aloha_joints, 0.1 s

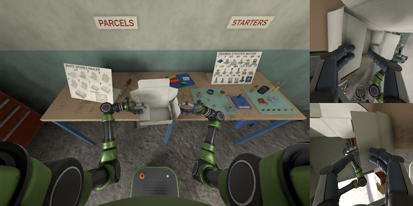R joints 27 4 96 116 -94 103, 518 -182 995, 29 92 -27, -8 -25 -96, 36, tips 0 -27 146, 12 26 147, -12 27 146. L joints 11 4 108 87 -86 108, 530 88 958, 24 -72 -66, 13 -65 75, 30, tips 0 24 146, 12 -23 147, -12 -23 148. Torso joints 592. Base. Head 0 53. Camera 105 -1 1590, 61 0 -79, 0 -100 0
[0.189, 0.064, 1.879, 1.525, -1.504, 1.884, 0.24, 0.000, 0.024, 0.146, 0.012, -0.023, 0.147, -0.012, -0.023, 0.148, 0.464, 0.077, 1.674, 2.020, -1.634, 1.801, 0.29, 0.000, -0.027, 0.146, 0.012, 0.026, 0.147, -0.012, 0.027, 0.146, 0.592, 0.000, 0.000, 0.000, 0.000, 0.919]

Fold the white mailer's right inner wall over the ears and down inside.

[0.189, 0.055, 1.852, 1.546, -1.497, 1.850, 0.32, 0.000, 0.024, 0.146, 0.012, -0.023, 0.147, -0.012, -0.044, 0.149, 0.339, 0.129, 1.629, 2.002, -1.613, 1.783, 0.24, 0.000, -0.022, 0.144, 0.012, 0.022, 0.146, -0.012, 0.024, 0.145, 0.591, 0.000, 0.000, 0.000, 0.000, 0.919]
